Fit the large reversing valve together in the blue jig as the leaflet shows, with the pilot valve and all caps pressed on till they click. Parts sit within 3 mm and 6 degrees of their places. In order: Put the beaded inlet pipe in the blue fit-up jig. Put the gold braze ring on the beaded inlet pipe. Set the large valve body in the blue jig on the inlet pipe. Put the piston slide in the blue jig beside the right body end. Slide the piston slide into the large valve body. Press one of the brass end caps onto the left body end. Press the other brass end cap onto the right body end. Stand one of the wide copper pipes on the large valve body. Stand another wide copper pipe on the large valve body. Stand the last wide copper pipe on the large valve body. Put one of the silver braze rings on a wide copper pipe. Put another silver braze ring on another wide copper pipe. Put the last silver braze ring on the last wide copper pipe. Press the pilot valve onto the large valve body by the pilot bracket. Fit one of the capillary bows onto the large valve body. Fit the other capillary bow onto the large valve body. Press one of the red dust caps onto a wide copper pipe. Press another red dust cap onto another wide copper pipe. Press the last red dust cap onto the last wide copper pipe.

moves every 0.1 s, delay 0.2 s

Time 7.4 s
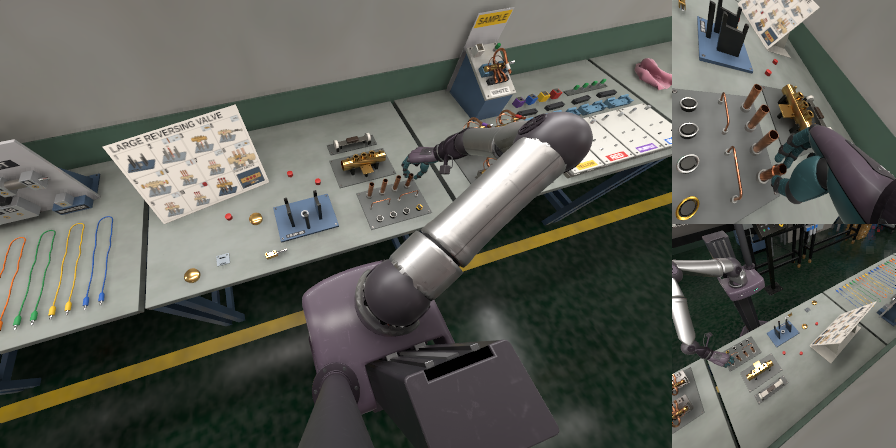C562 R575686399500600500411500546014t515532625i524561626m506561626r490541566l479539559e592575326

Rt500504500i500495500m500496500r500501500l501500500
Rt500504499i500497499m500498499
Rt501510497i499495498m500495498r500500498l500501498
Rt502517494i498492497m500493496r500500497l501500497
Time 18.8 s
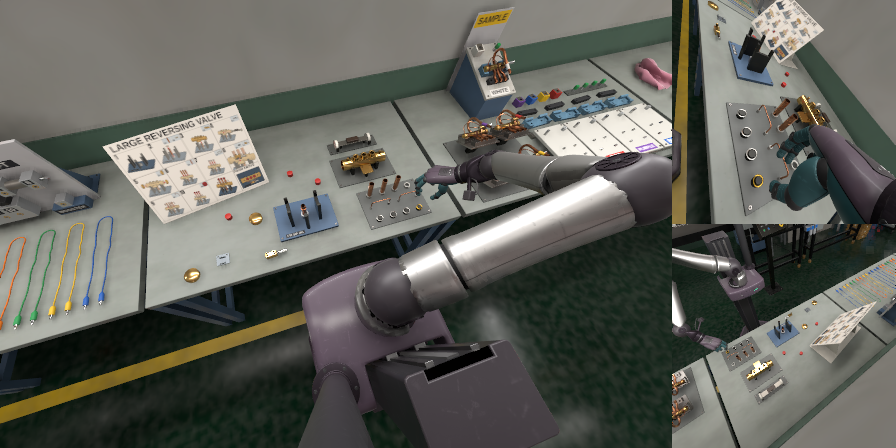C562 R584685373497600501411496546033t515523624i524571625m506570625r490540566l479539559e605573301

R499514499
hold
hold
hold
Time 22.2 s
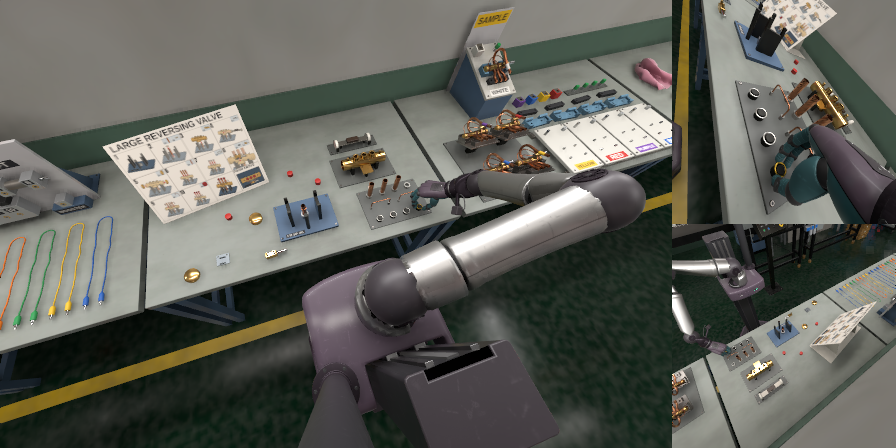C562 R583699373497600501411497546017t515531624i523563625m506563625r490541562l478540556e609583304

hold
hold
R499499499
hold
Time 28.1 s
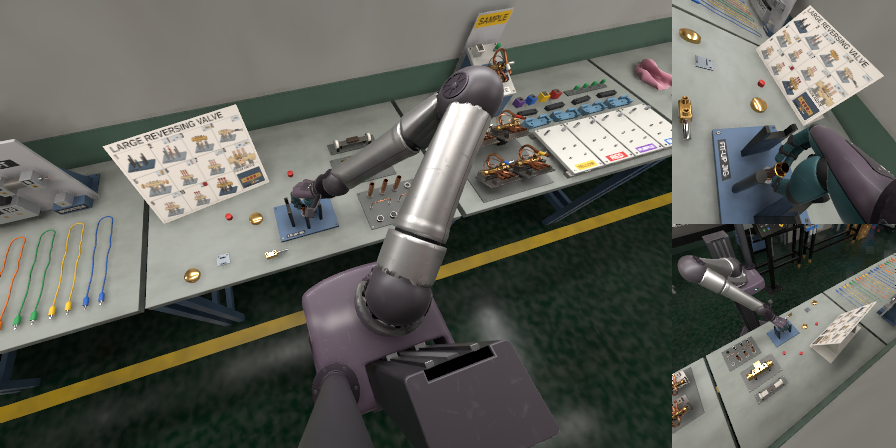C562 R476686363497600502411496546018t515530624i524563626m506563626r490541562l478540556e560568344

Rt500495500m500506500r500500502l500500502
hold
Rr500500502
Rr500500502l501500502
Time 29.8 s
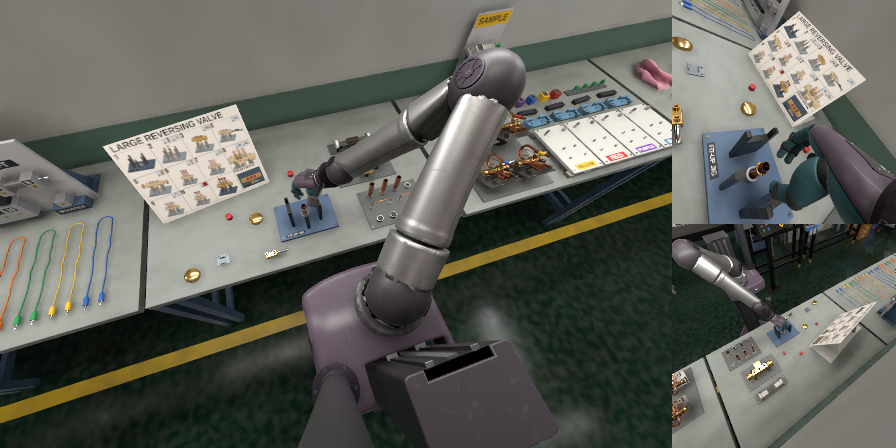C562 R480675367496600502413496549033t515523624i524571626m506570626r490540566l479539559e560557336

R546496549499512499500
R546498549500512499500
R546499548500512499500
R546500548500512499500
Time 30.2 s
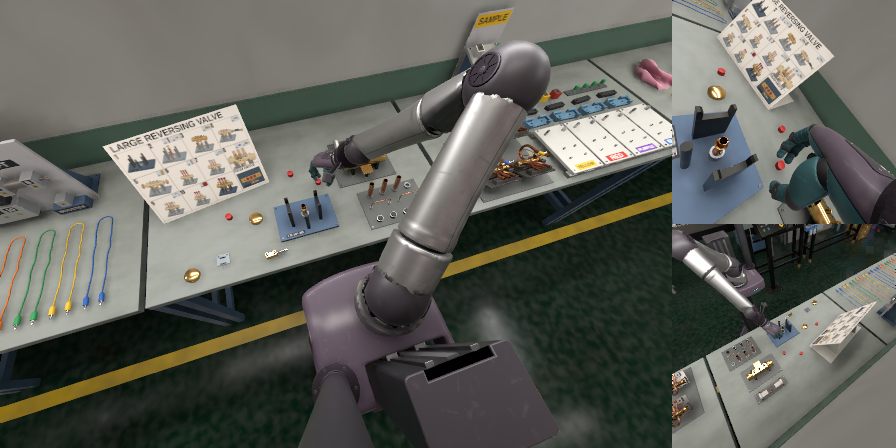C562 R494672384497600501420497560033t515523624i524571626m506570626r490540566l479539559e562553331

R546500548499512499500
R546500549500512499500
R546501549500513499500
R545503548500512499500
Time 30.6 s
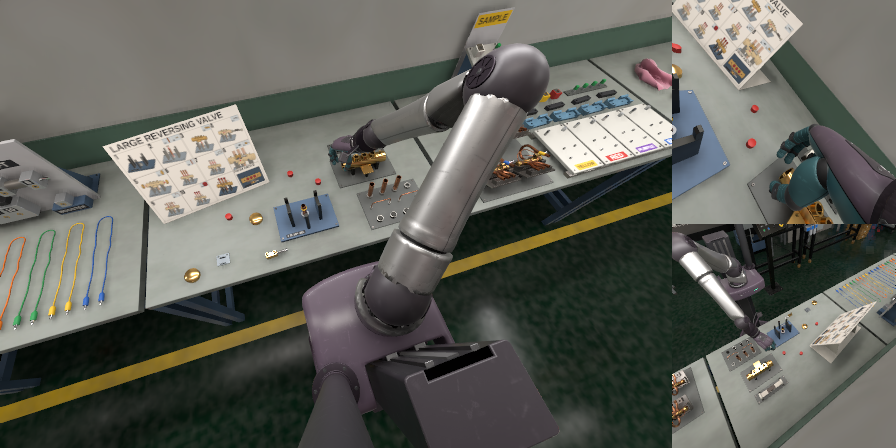C562 R510672401498600501429498571033t515523624i524571626m506570626r490540566l479539559e562555332

R543507545500512499500e494516517
R537512539500510500500e495520519
R525518526500507500500e499521517
R513520513
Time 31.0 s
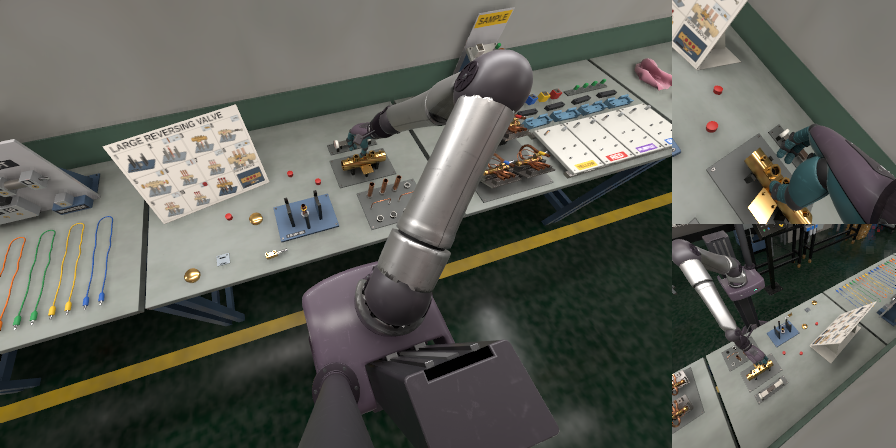C562 R525673418499600500440500580033t515523624i524571626m506570626r490540566l479539559e561559337

R504515503
R501507500
hold
hold
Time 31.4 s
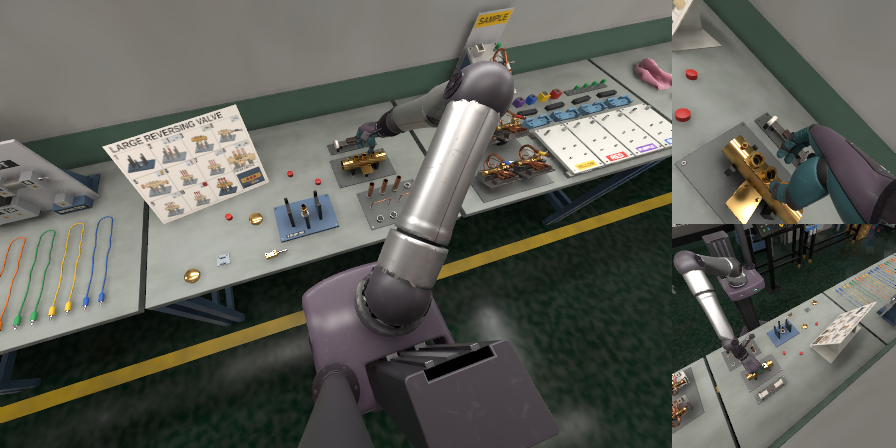C562 R532679425499600500445500584033t515523624i524571626m506570626r490540566l479539559e561565341

hold
hold
hold
R499499498
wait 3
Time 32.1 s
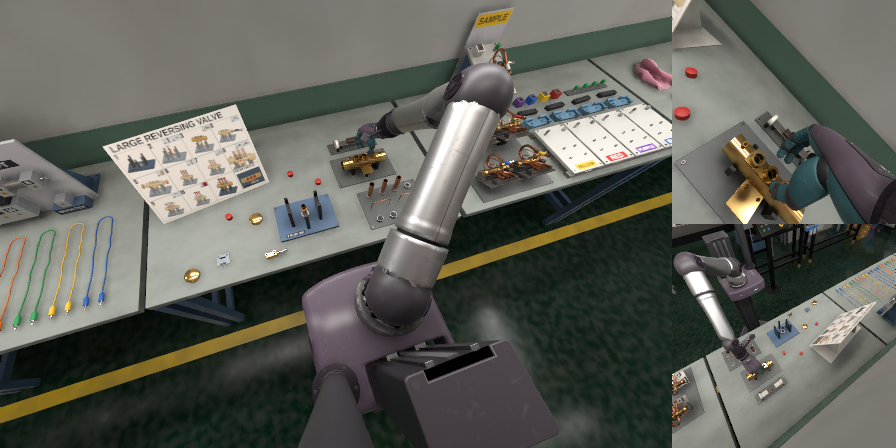C562 R531680425499600500445500584033t515523624i524571626m506570626r490540566l479539559e562566342

R500508499
R500516499
R500521499
R500519499
R500512499
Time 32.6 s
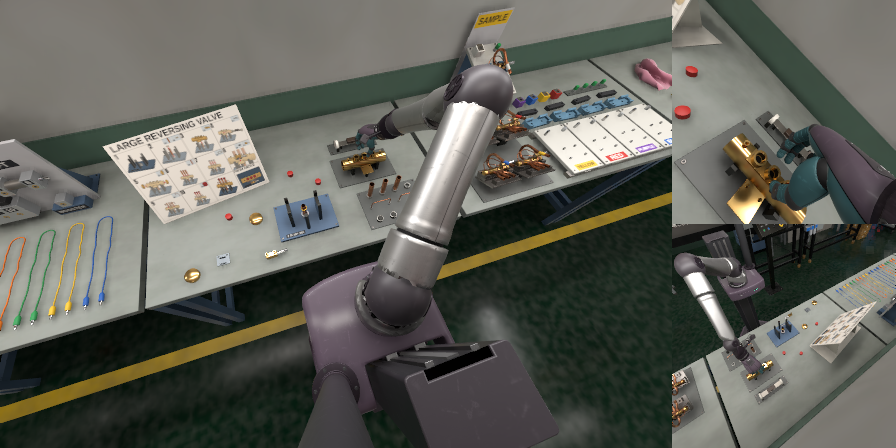C562 R531682425499600500445500584033t515523624i524571626m506570626r490540566l479539559e562567343

hold
hold
hold
Rt500506500i500493500m500493500
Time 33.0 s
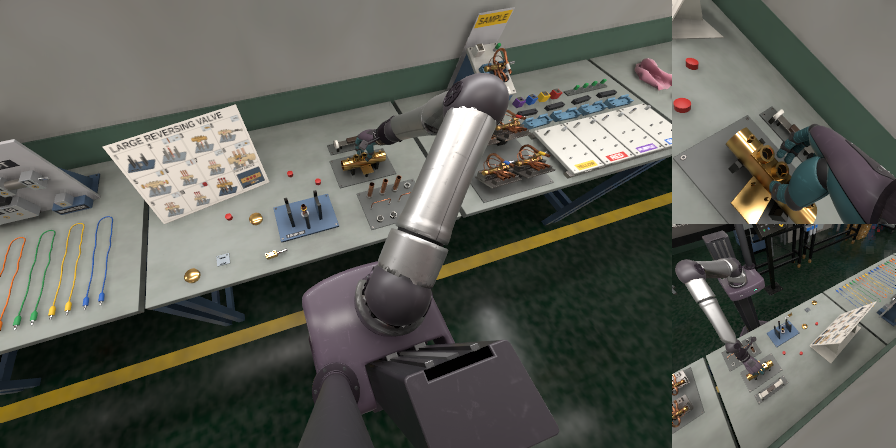C562 R531687425499600500445500584033t515523624i524571626m506570626r490540566l479539559e564571344

Rt500503499i500497499m500498499
Rt501514497i499492498m500493497r500500498l500500499
Rt500504500i500494500m500494500r500500501l500499500
Rt500497501i500497501m500497501r500500501
Rt500501500i500500499m500501500r500500501
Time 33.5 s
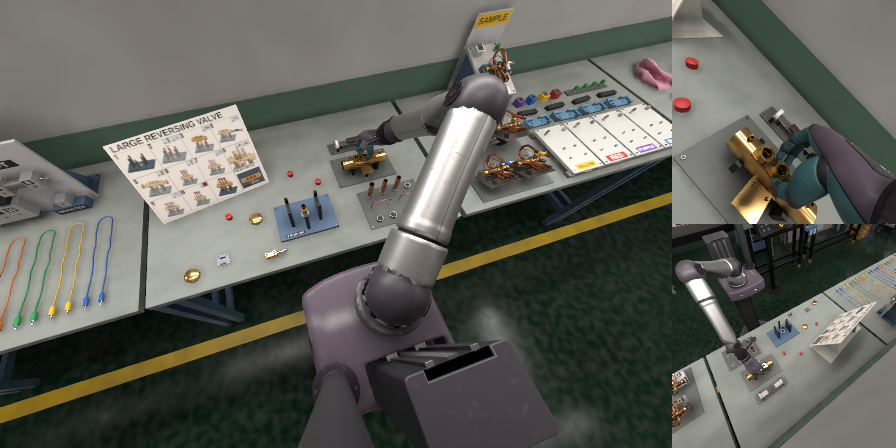C562 R531687425499600500445500584024t515528624i523566625m506566625r490540566l479539559e564571344

Rt501518495i499496498m500496497r500501498l500501498
Rt503530488i498489495m500489494r500500497l501500497
Rt504531487i498485495m499487494r500500497l501501497
Rt503530487i498481493m499485493r500500497l501501497
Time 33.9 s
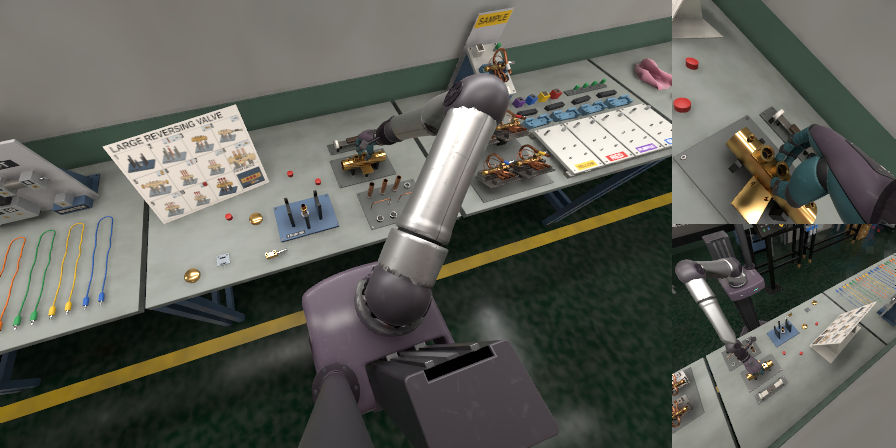C562 R531687425499600500445500584020t515529624i523564625m506564624r490540566l479539559e564571344

Rm499484493r500500497l501500498
Rt503528488r500500497l500500498
Rm500485494r500500497l500500498
hold
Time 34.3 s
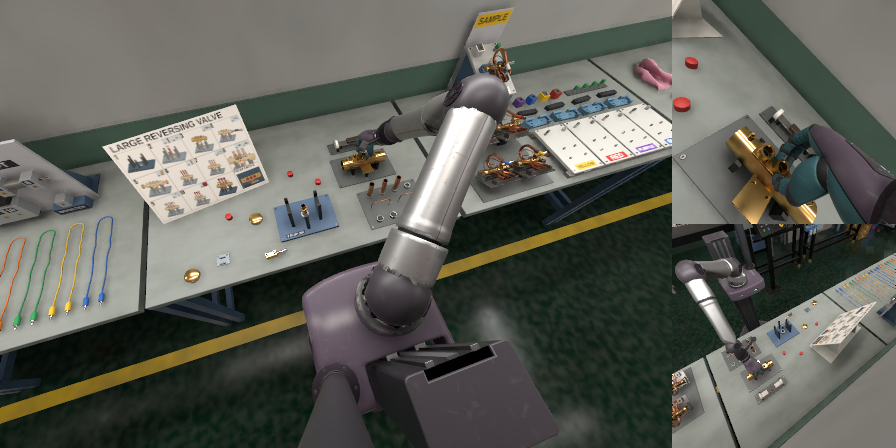C562 R532687425499600500446500584017t515532623i523565625m505563624r490540562l479540555e564572344

R499498498r500501497l500501498
R499492498
R499484499
R500475499r499501498l500501499
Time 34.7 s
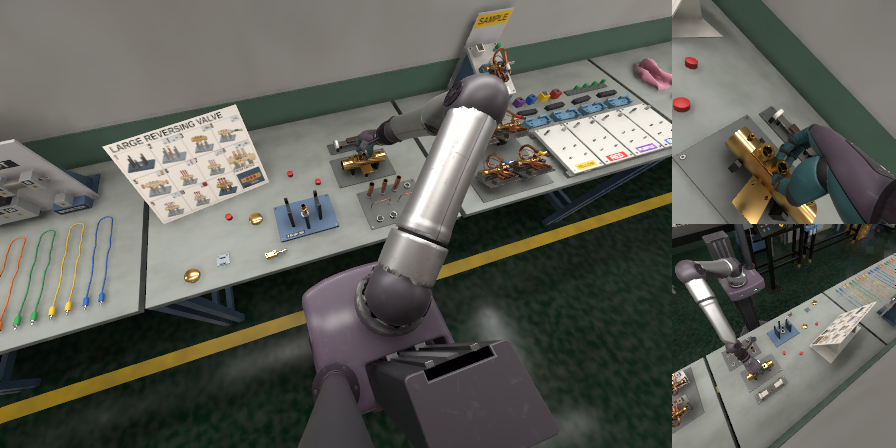C562 R531687424499600500446500584017t516532623i523565625m506562624r490540559l479540553e564571344

R499469498
R494464492
R486457485t503530487i497484494r500502499
R477452475
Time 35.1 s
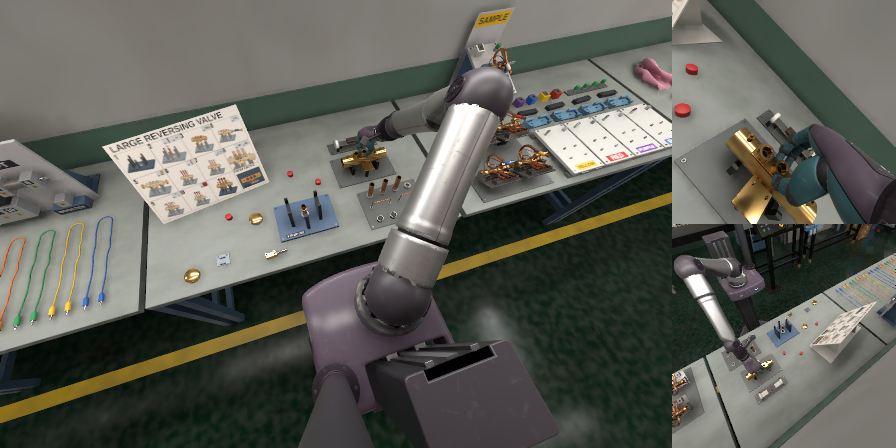C562 R531681424499600500445500584016t516532624i524562624m506562625r490542556l478541551e563567342

R469450466
R463455460
R459461456
R457470453
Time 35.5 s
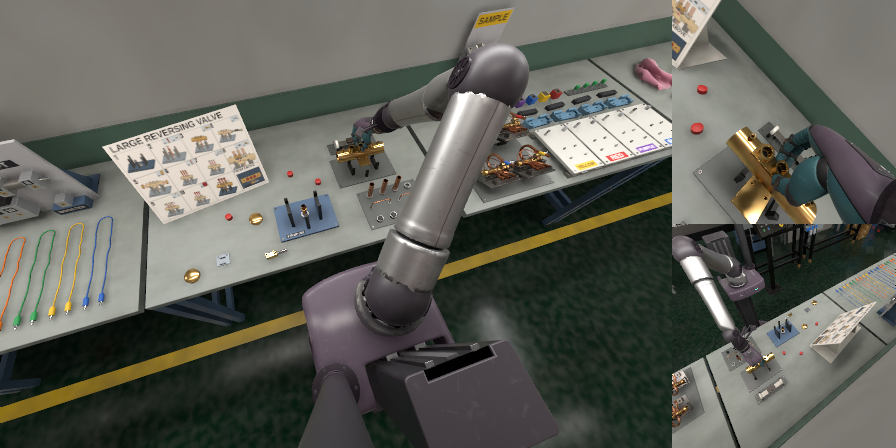C562 R525667417499600500445499584016t516532624i523563625m506562625r490543556l478542551e557554334

R455478451
R454486449
R453492448
R453497448
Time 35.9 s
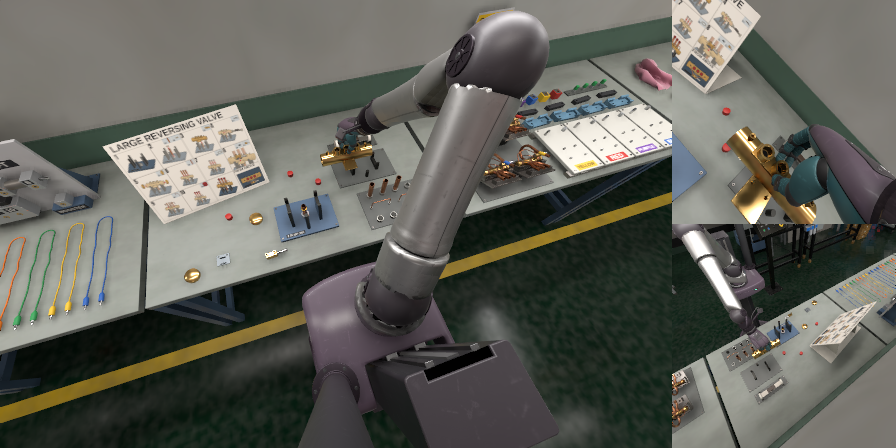C562 R511656402499600501446499584016t516532624i523563625m506562625r490543556l478542551e549541322

R453499448
R453501448
R454502449499500500500
R456505451t502530487m500486492
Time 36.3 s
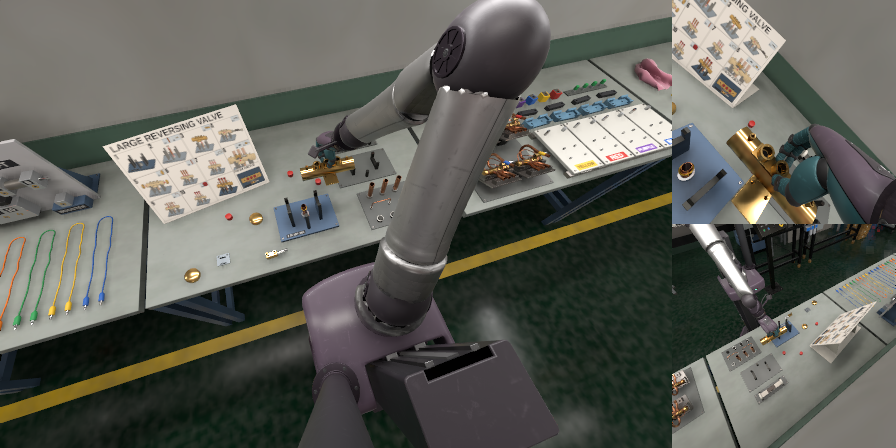C562 R495655385499600500445499584016t516532624i523563625m506562625r490543556l478542551e541535315

R460508455e476499495
R472514468e488505510
R485518481e500511521
R496514493e501511519
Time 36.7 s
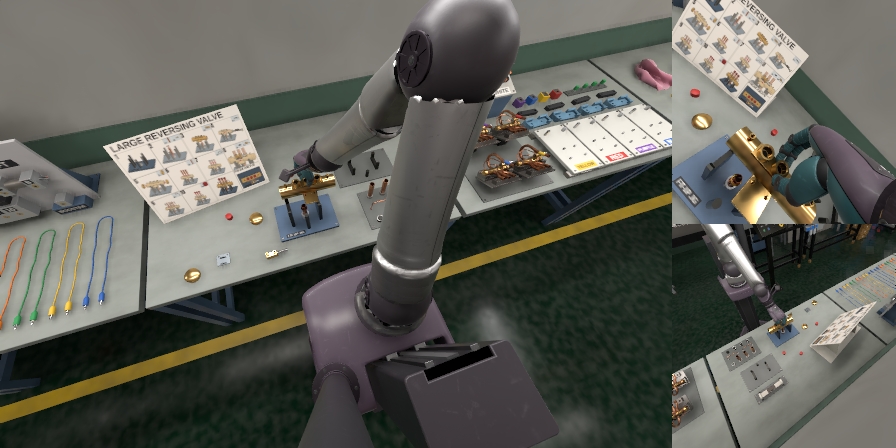C562 R479657368499600500446500584016t516531624i523563625m507562624r490543556l478542551e531533310

Re502506509
R501499499500499501500e499502501
Re499501499
hold
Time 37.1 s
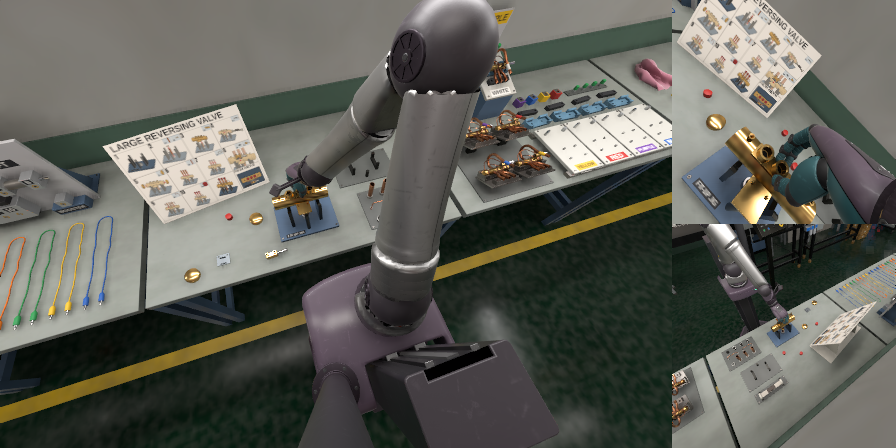C562 R475663363500600500446500584016t515531624i523563625m507562624r490543556l478542551e531536316

R501498499
hold
R502502498501501500500
R503505498502502500500
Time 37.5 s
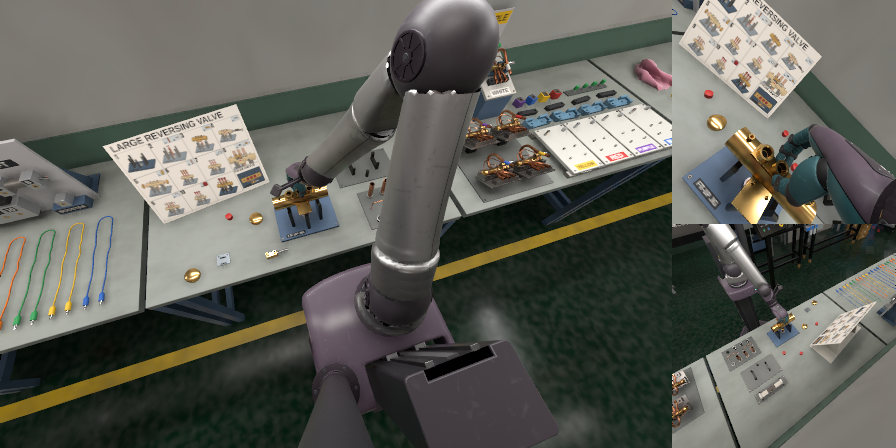C562 R475662363499600500445500583016t515531624i523562625m507562624r490543556l478542551e531536316

R503508498503502500500
R503507498502502500500
R502506498
R502505498
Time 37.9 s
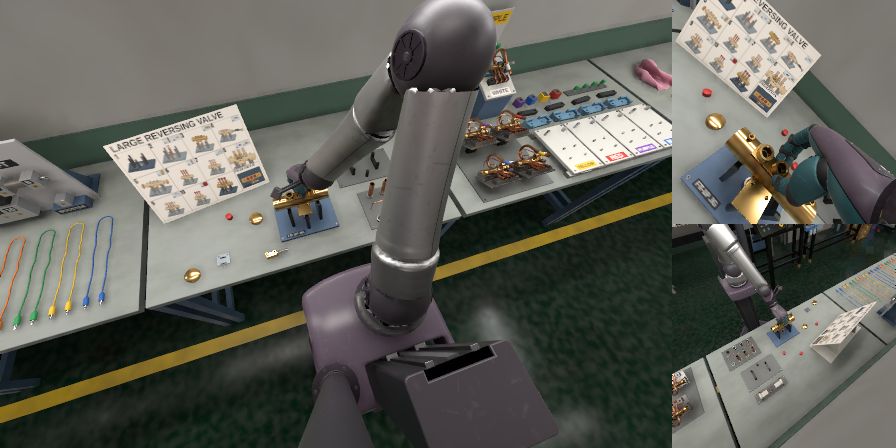C562 R475664363499600501446498584016t515531624i523562625m507562624r490543556l478542551e532537319

R501505499
R501506499
R501506500
R501506499
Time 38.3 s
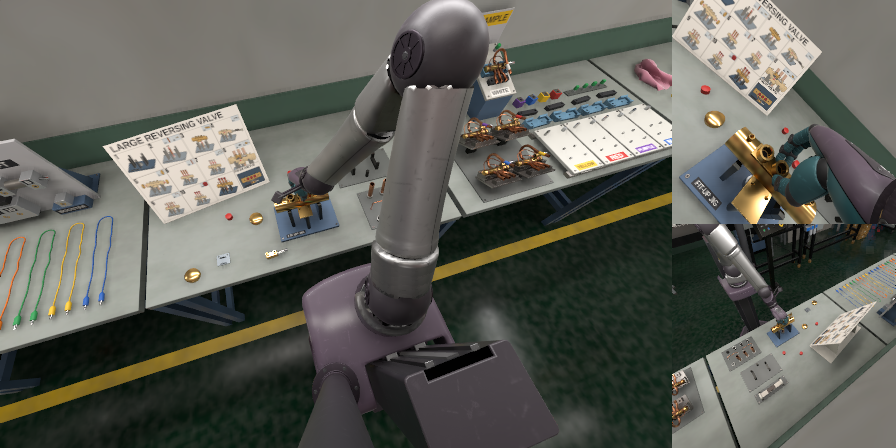C562 R476667363499600502447498585016t515531624i523562625m507562624r490543556l478542551e532539322

hold
hold
hold
hold
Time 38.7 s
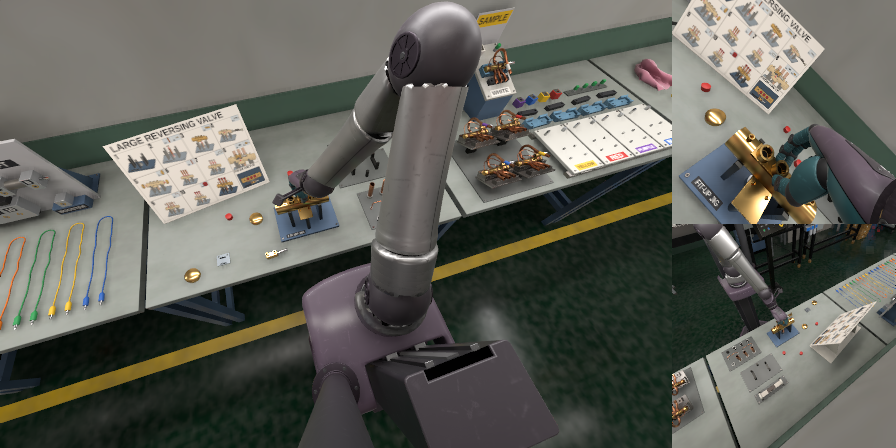C562 R475670363499600502447497585016t515531624i523562624m507562624r490543556l478542551e532541325

R501500499t501523491i499488496m499488495
Rt500508498i500496499m500496499
Rt500499500i500501500m500501500
Rt500497500i499504500m500503500
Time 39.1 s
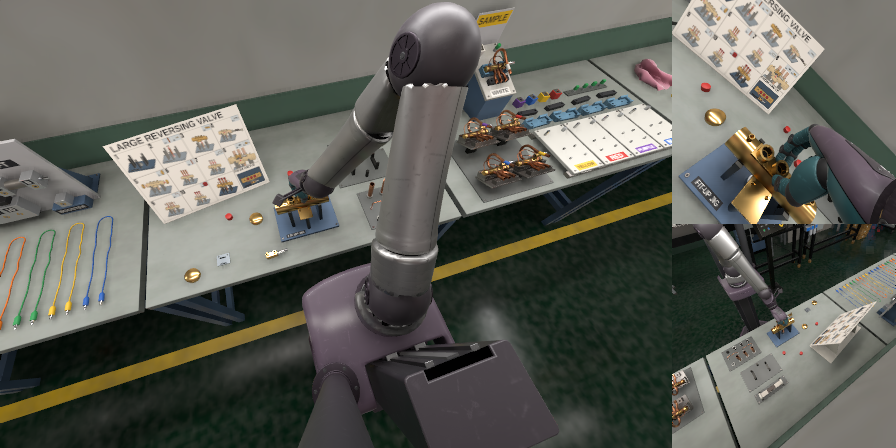C562 R475670363499600503447497585016t515531624i524562625m507562624r490543556l478542551e532541325

Rt500496500i499505500m500505500
R502500500501500500500t500492500i500509501m500508500r500498504l500499502
Rr500499503l500498505
R501500499t500496500i501503500m500503500r500498507l500499504
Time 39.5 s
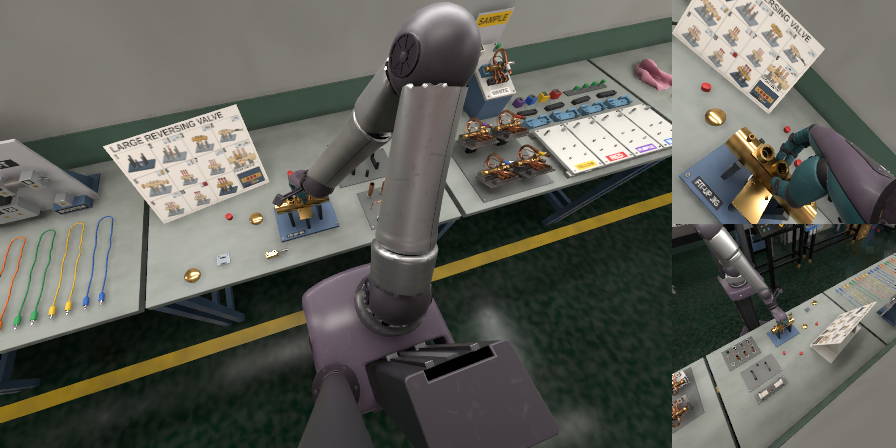C562 R475670363499600502447497585025t515527624i523567625m507567625r490543556l478542551e532541325

Rr500500504
Ri500499500r500499503l501500502
Rr500500502
Rm500500501r500500502l500500502
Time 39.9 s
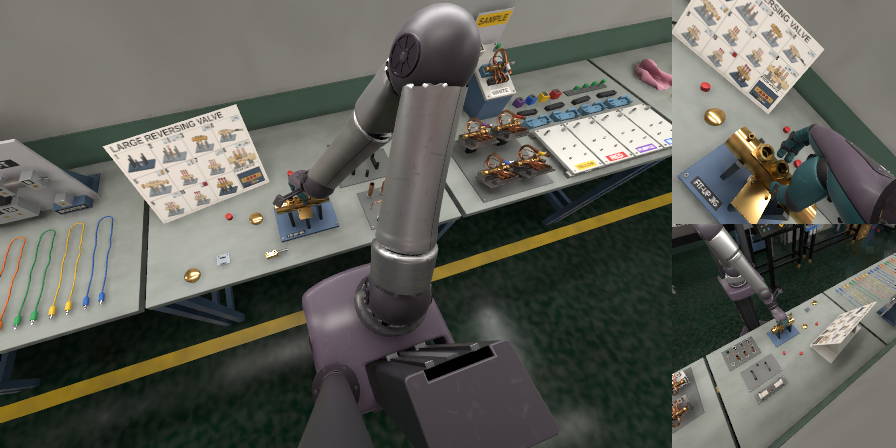C562 R475670363499600503447497585034t515522624i524571625m507571625r490541562l478540556e533542326

Rr500500502l500500502
Rr500500502
hold
Rr500499501
R502499500l501499501
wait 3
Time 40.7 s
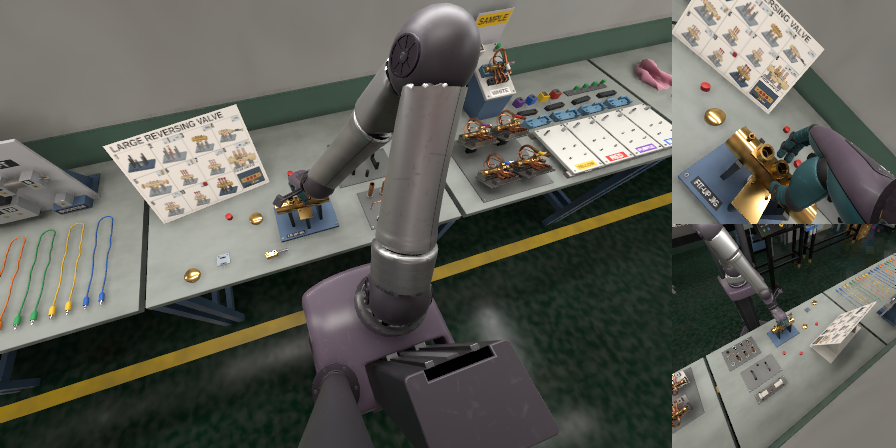C562 R476670363499600503447497585034t515522624i524571625m507571626r490540566l479539559e533542326

hold
R501490499t500499501i500501500m500501500
R503480502
R510475514500501500500
R518477529499502500500
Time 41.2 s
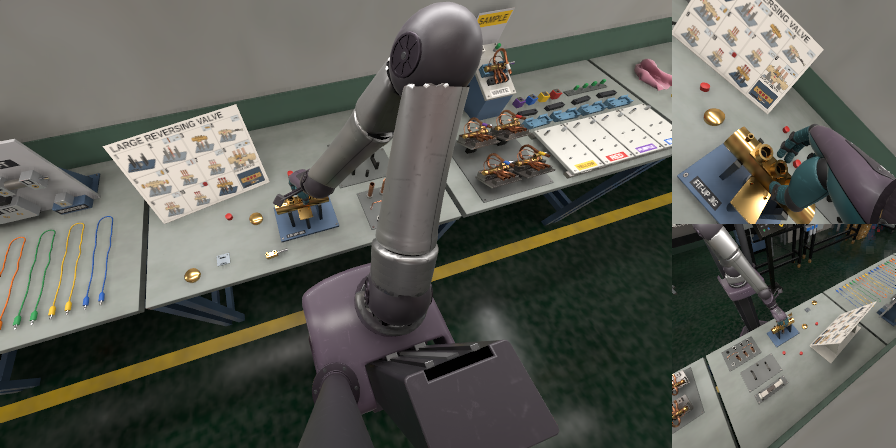C562 R476669363499600503447497585035t515521624i524572625m507572626r490540566l479539560e533541325

R526484545499504501500
R530489555499504501500
R533494560500505500500
R534495561500504500500
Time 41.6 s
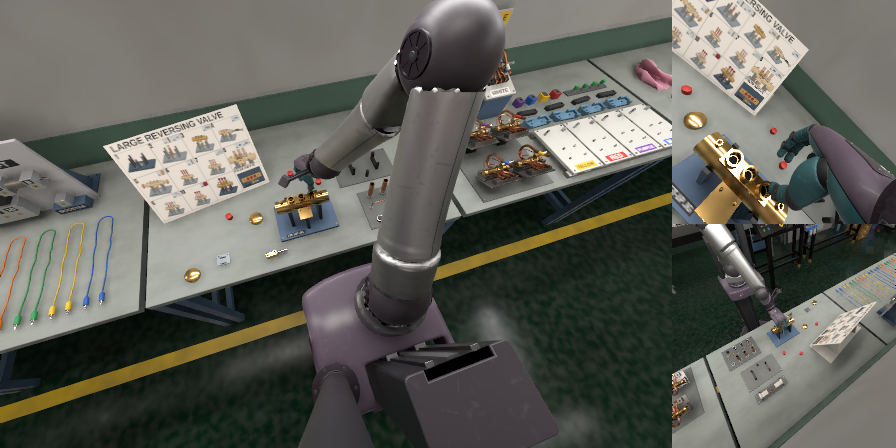C562 R481662374499600502450497586036t515521625i524572625m507572626r490540566l479539560e534537318

R534497560500505500500
R534497560500505500500
R534498560500505500500
R533499561501504500500
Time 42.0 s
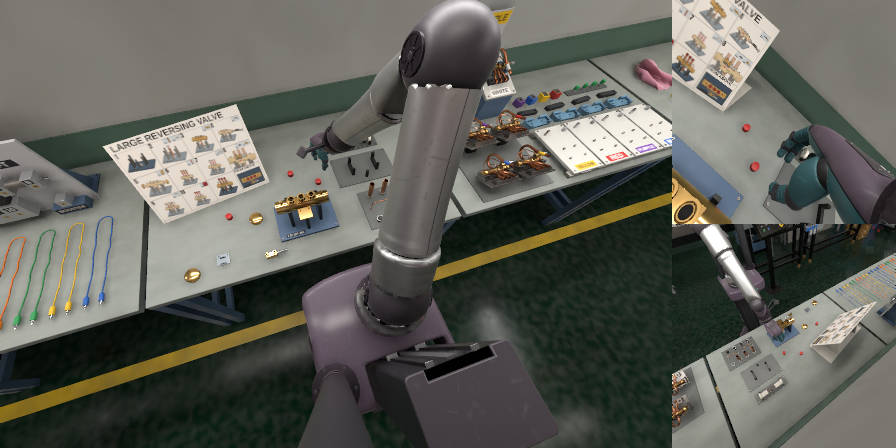C562 R492660395499600502454498589036t515521625i524572625m507572626r490540566l479539560e536540322

R534500561501504500500
R534502560501504500500
R533507559500505500500
R532513558500505500500e495535533
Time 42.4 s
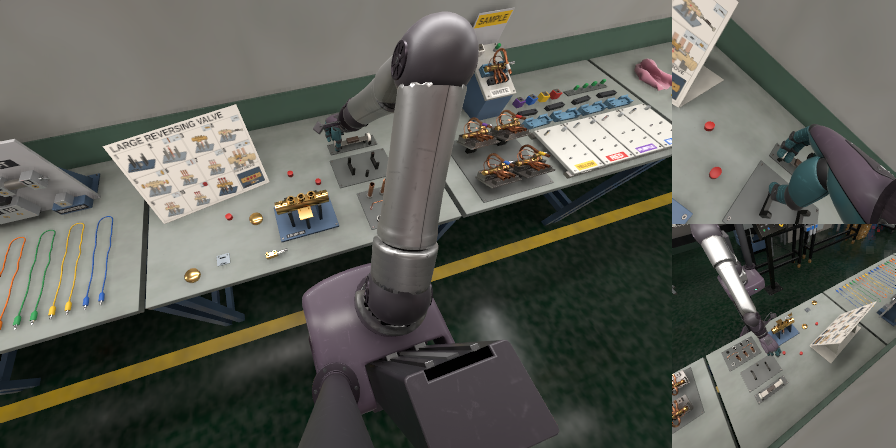C562 R504660416499600502459498591036t515521625i524572625m507572626r490540566l479539560e535546330

R530522556500505500500e496541536
R529529554501504500500e499547537
R528536551501504500500e503553536
R527541547501504500500
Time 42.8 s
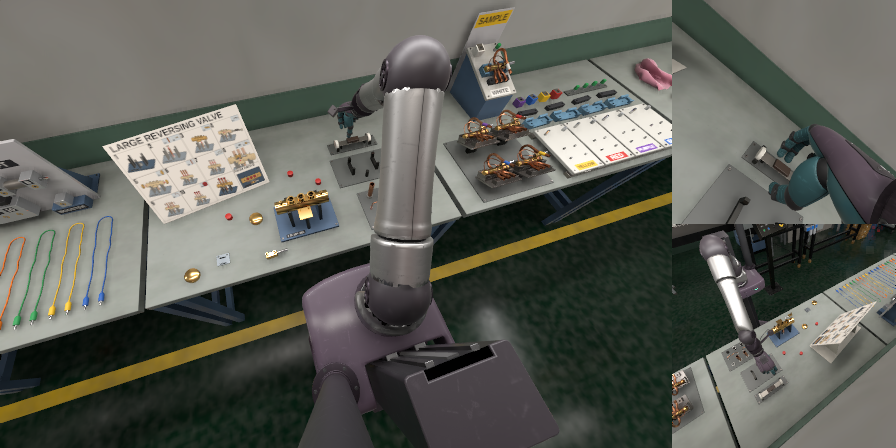C562 R514666436499600501464499593036t515521625i524572625m507572626r490540566l479539560e534557341

R524544542
R521544536501503500500
R514539525
R508532513501502500500
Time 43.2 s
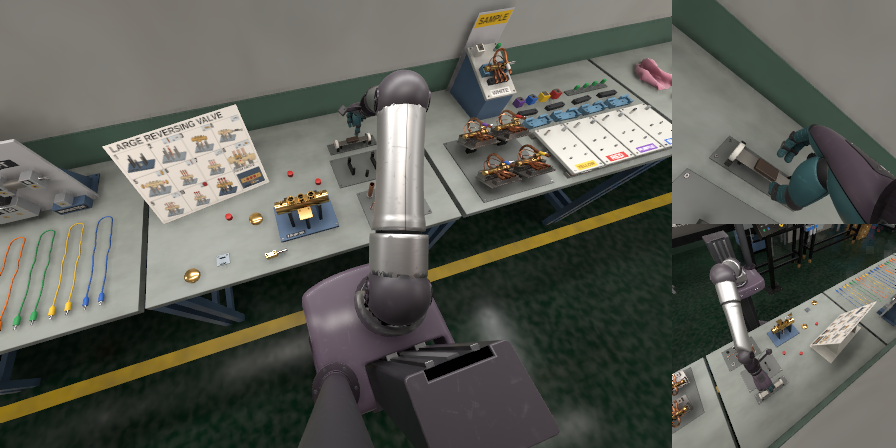C562 R523680452499600501467499595036t515521625i524572625m507572626r490540566l479539560e534575353

R503519504
hold
hold
R500500499
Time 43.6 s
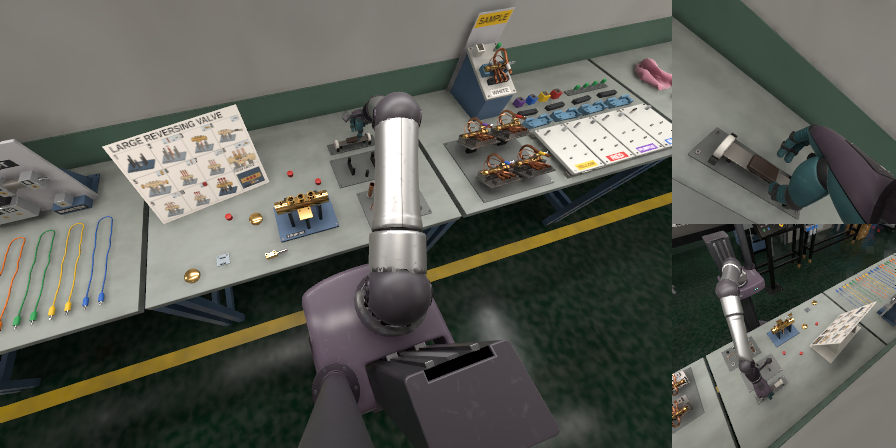C562 R526690458499600501469498595036t515521625i524572625m507572626r490540566l479539560e536589358

hold
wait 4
R499499498
hold
hold
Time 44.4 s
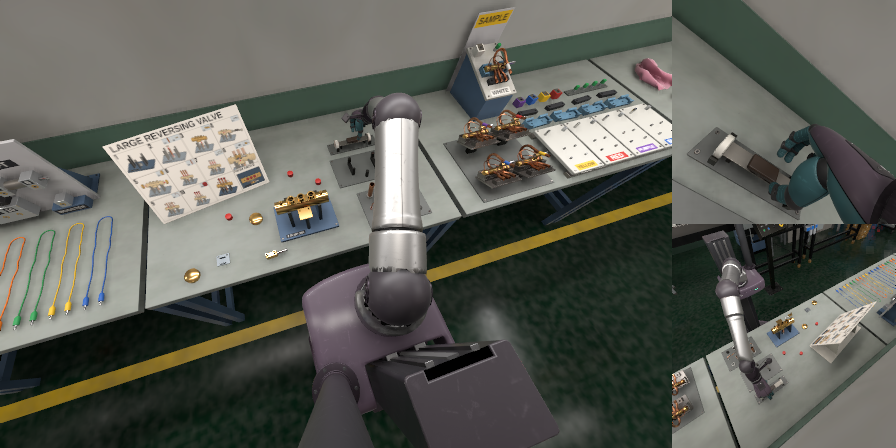C562 R526690458499600502469498595036t515521625i524572625m507572626r490540566l479539560e536590358

hold
hold
R500507499
R500515499
R500520499
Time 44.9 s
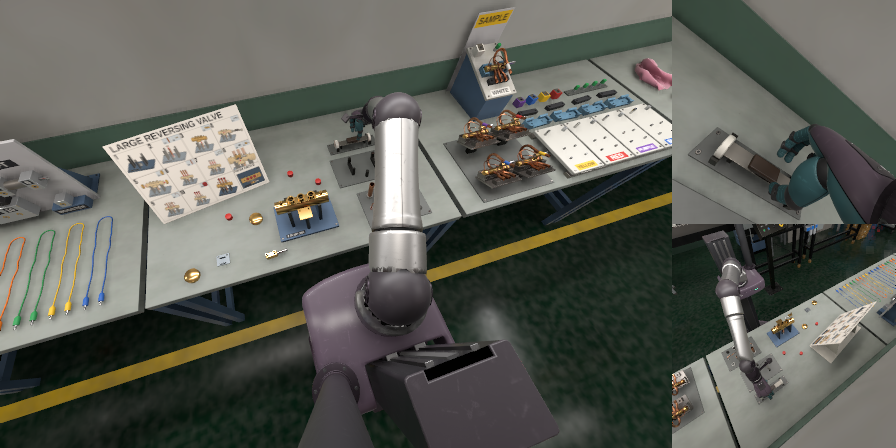C562 R525690458499600502469498595036t515521625i524572625m507572626r490540566l479539560e536590358

R501518499
R501512499
hold
hold
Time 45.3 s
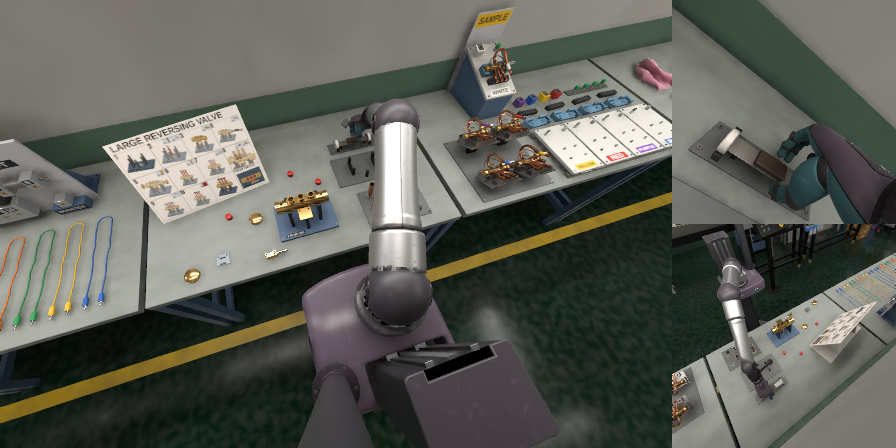C562 R525697458499600502469498595036t515521625i524572625m507572626r490540566l479539560e536594359

hold
hold
Rt500507500i500489500m500489500
hold
Rt500507500i500495500m500494500
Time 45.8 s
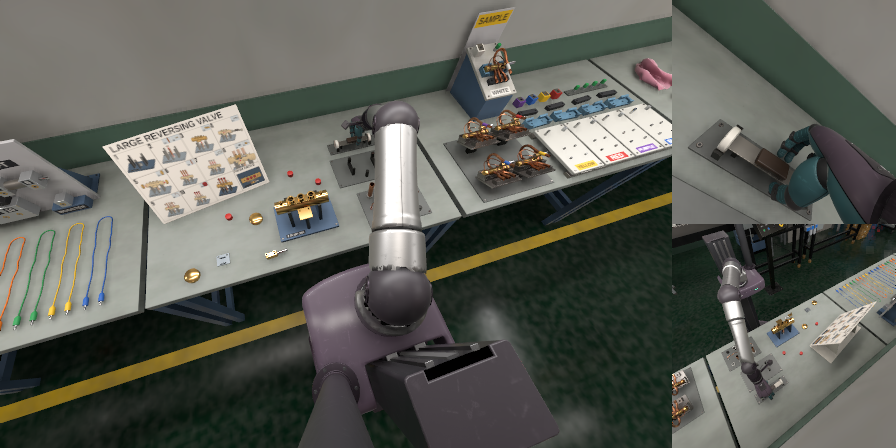C562 R525698458499600502469498595036t515521625i524572625m507572626r490540566l479539560e536595359

Rt500506499i500499499
Ri500496499m499496498
Rt501513496i499491498m499491497r500500498l500501498
Rt502519494i498488497m499487495r500500497l500500497
Rt502521493i498488496
